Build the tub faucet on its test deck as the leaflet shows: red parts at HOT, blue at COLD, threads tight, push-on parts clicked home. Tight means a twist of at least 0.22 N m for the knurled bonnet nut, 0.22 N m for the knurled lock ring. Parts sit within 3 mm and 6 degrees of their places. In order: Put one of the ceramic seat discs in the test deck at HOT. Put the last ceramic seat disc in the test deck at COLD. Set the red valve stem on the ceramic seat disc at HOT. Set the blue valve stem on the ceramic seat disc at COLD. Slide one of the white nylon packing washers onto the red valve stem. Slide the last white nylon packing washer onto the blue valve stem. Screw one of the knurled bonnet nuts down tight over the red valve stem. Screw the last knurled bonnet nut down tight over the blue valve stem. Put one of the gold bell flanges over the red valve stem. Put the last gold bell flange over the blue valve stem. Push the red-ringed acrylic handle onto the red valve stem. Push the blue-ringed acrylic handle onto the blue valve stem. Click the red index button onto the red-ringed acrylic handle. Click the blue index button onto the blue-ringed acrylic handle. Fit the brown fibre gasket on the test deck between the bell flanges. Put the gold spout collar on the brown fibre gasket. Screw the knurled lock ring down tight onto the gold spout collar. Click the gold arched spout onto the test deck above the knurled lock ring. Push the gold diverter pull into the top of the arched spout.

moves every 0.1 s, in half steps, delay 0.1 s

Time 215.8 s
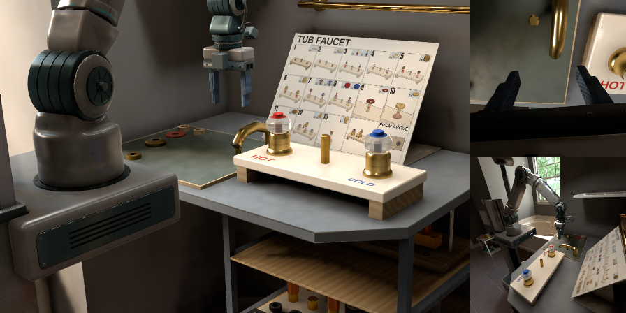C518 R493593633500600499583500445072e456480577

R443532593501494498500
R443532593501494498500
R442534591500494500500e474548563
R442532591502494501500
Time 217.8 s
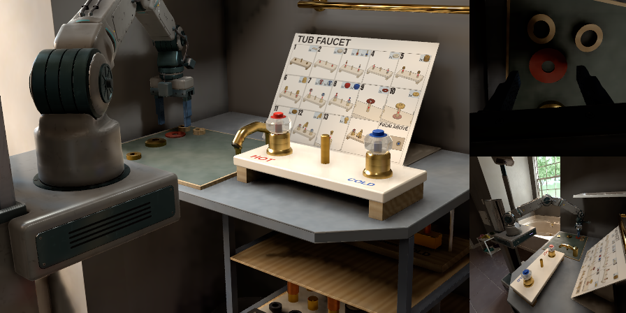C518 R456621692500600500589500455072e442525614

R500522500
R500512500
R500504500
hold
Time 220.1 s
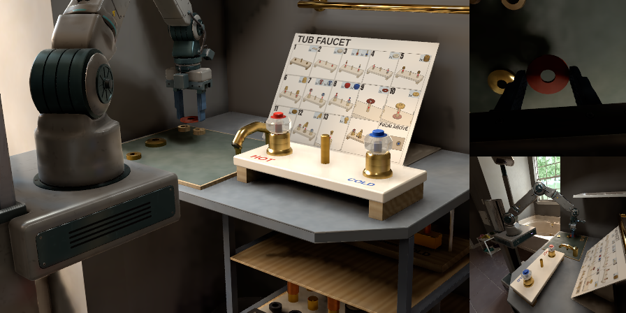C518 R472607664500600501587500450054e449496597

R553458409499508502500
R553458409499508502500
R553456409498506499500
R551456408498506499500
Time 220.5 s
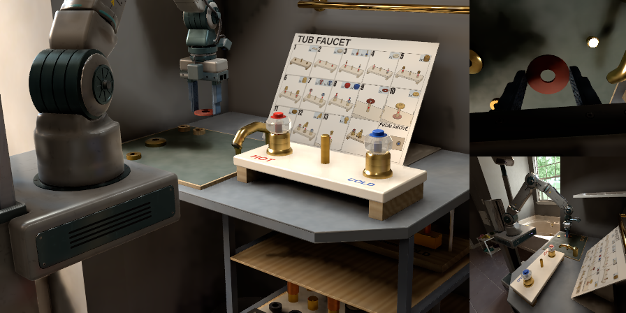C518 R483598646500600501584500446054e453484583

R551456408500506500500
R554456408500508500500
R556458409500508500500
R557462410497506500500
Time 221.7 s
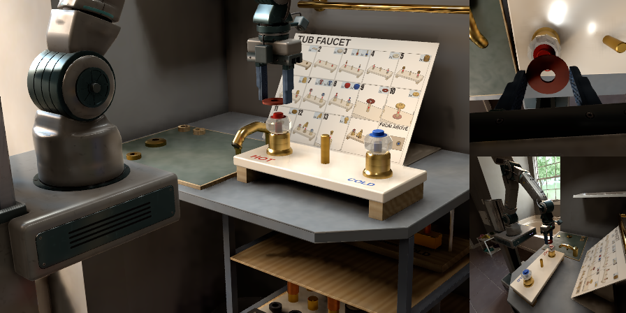C518 R525585596500600500574500433054e466473557

R588530459500506500500
R565532469501504498500e543528513
R539530482501504498500e529522512
R516518492
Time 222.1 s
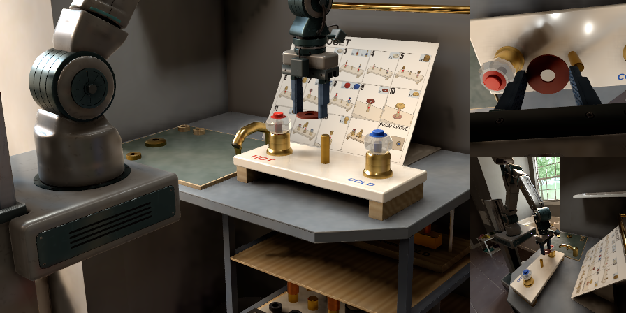C518 R539591589500600501572501431054e475479559

hold
hold
hold
R508504486
R518510471
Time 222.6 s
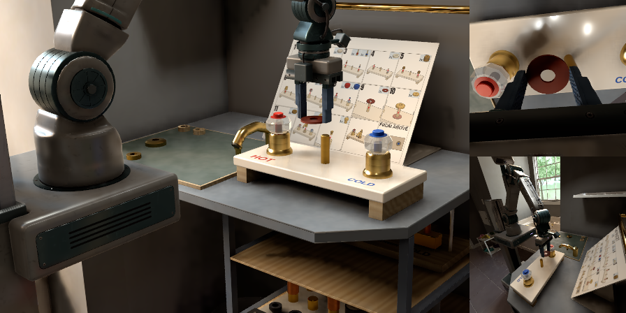C518 R539592589500600501572500430054e476479559

R523514457
R522514459
R514518473
R508522486
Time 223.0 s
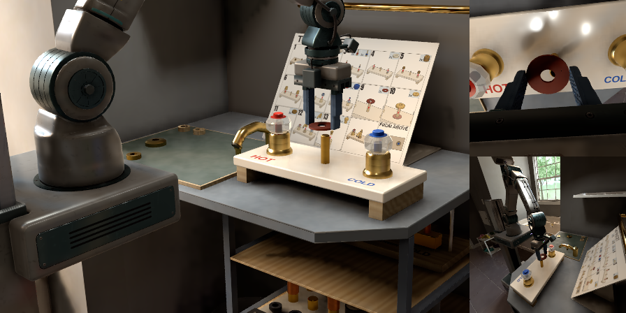C518 R544595581500600501572500430054e480480557

R502522497498500499500
R501518498
hold
R500506500
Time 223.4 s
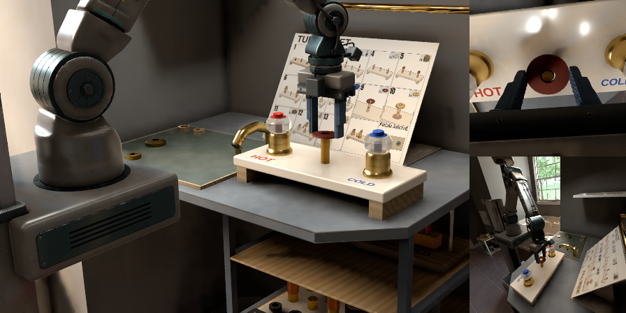C518 R544599580501600500572500430054e481482558

R500500500
hold
R500502500
R500516500
R500534500
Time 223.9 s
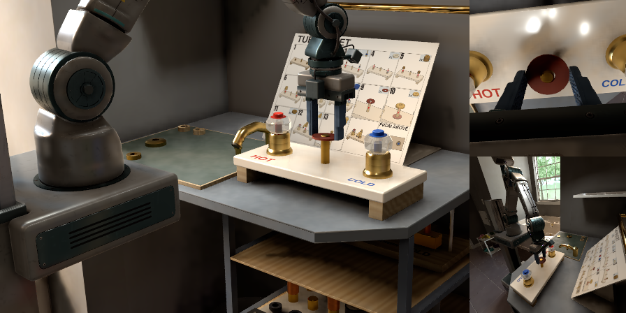C518 R544599580501600500572500430054e482482558

R500546500
R500548500
R500542500
R500532500
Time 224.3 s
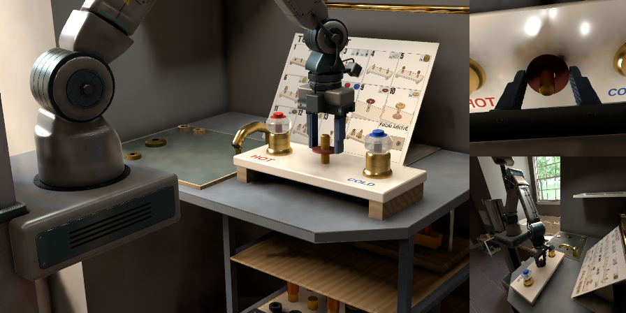C518 R544608580501600500572500430054e486487560

R500520500
R500512500
hold
R500500500500500500515
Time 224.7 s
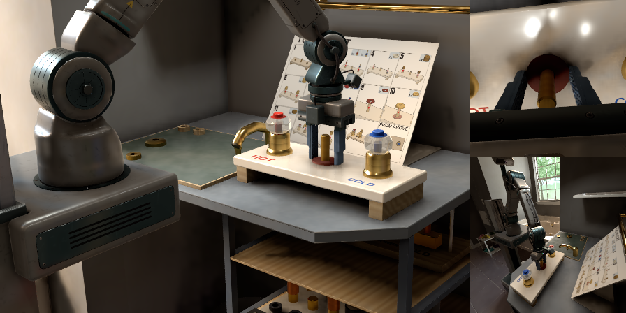C518 R544612580501600500572500430054e488488561

R500500500
hold
hold
hold
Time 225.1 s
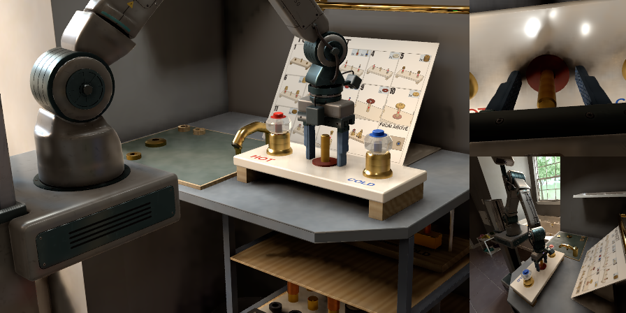C518 R544612580501600500572500430069e488488561

hold
R500472500
R499442502
R492414507500498500500
R482404516500498500503
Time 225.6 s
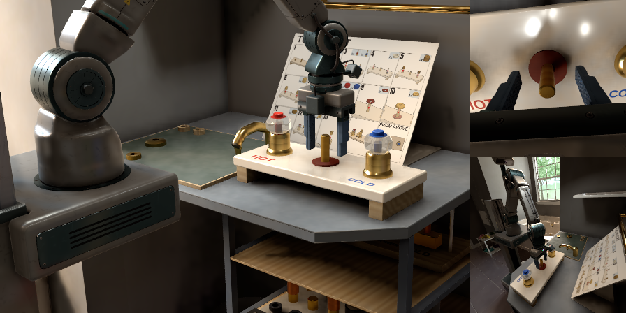C518 R543602580501600500572500431069e483483559

R464410533500496500500
R444428550500494500500
R428450563499492502500
R422466571499492502500
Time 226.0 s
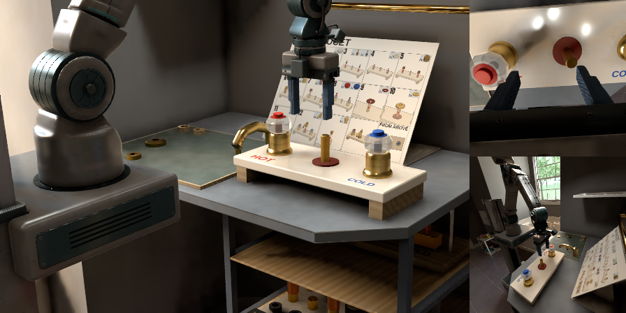C518 R533587590501600500575500433072e470475557

R420476574499492502500
R418484576500492500500
R415492576502492501500
R415500576502492501500
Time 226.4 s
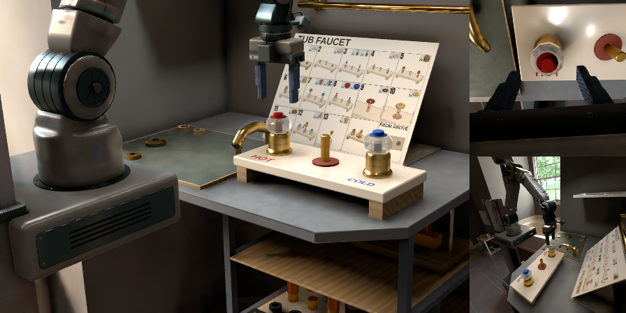C518 R517583605501600500578500438072e461473560

R418508576499492502500
R418514576499492502500
R420524574500492500500
R421530573500492500500
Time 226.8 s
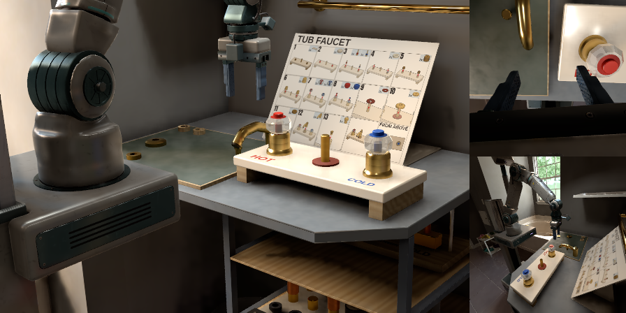C518 R500586621500600500582500442072e456474566

R419536571500492500500
R422538571502492501500
R422538571502492501500
R423538570500494500500
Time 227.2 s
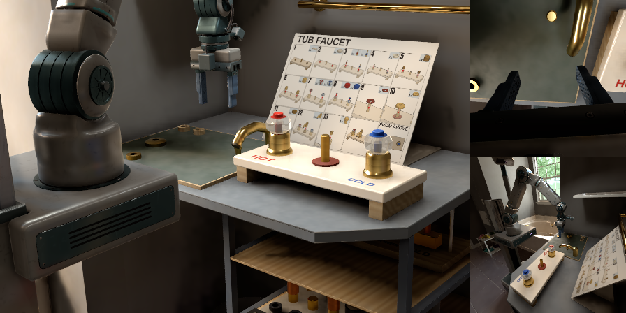C518 R484594635500600500585500447072e453478576

R422540571500494500500
R422540571500492500500
R422538571502492501500e467538555
R422538571502492501500
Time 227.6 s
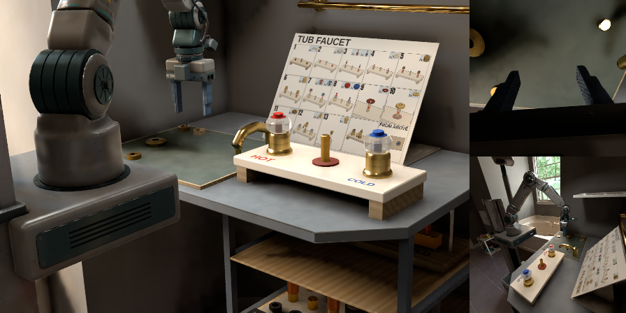C518 R468602650500600500587500451072e447485587

R422540571500492500500
R423540570500492500500
R426538569500492500500
R431536563502494501500
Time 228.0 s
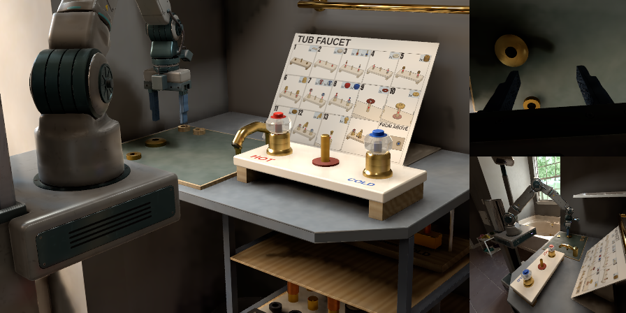C518 R453610665500600499590500456072e440495598

R450536545502496501500
R469532527
R489518511501498498500
hold
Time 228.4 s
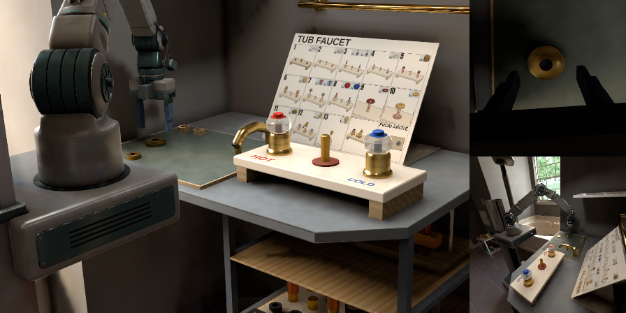C518 R445616671500600500591500458072e436502603

R500500500
hold
hold
hold
R503518500
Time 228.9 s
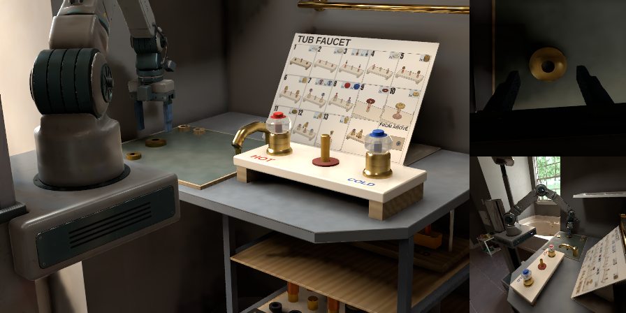C518 R445616671500600500591500458072e436502603

R503538500
R500546500
R499536502
R500520500
